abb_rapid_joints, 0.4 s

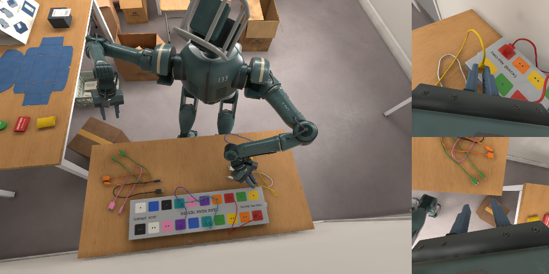R joints 78 100 -49 135 -86 97 0, 317 -400 262, 36 -13 -92, 51 -80 31, 42. L joints 95 39 -115 115 -134 105 133, 479 281 101, 45 65 -62, 82 -58 -1, 11. Torso joints 303. Base. Camera 697 48 1045, -41 -2 -91, -15 99 4
T_ROB_R: MoveAbsJ [78.2,100.2,-48.7,134.8,-86.0,96.8,0.3], vmax, fine, tool0;
T_ROB_R: g_MoveTo 42.4;
T_ROB_L: MoveAbsJ [94.7,39.4,-114.9,115.4,-133.9,105.3,132.9], vmax, fine, tool0;
T_ROB_L: g_MoveTo 10.8;
Set_torso [303.1];
Set_base [0.0,0.0,0.0];

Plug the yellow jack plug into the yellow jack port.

T_ROB_L: MoveAbsJ [93.7,39.1,-115.3,114.3,-134.7,104.5,133.1], vmax, fine, tool0;
T_ROB_L: g_MoveTo 0.3;
Set_base [0.2,0.0,0.0];
